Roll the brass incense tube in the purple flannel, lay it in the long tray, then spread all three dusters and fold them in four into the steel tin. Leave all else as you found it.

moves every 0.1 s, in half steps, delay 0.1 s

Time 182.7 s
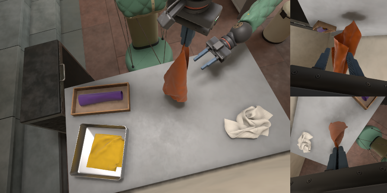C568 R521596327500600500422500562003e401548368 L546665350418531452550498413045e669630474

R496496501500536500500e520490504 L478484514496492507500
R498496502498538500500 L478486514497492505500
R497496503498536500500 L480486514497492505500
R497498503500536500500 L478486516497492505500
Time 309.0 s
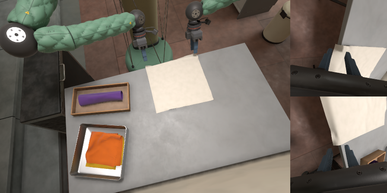C568 R482696382511585449518447417032e379601348 L554702395510589456519455413034e660603447

R521542470498500500538 L510518482486500497516
R520548466 L510524482490500498500
R512540466500498500519e502508498 L505520485
R504532472e504506501 L501516488
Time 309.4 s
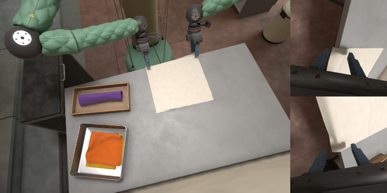C568 R485703377511585448518447417070e381605348 L555705392511586450519449416050e660606448

R501524476e500504500 L500510490
R502512484 L500502492
R501500488500500500490 L500496492498500500494
R500492500 L498492498
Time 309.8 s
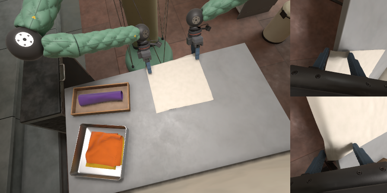C568 R486709372511585448519447417072e381606348 L556708389511586450519449416050e659607447

R498490510500500498479 L497488503500500498490
R494486517 L497484505500500498490
R494484517500500500490 L497484503500502500497
R495482511 L498486502
